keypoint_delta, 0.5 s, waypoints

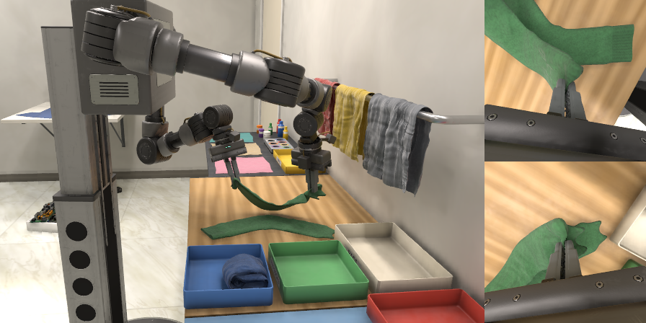R 217 414 1160, 13 99 9, 73 -3 -68, 3. L -17 413 1223, 28 93 -23, -94 21 -27, 4. Base. Camera 537, 0 28 96, 100 -1 0

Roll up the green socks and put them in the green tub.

R501519494487502493498501492 L496520467478496477469505479 B500500500
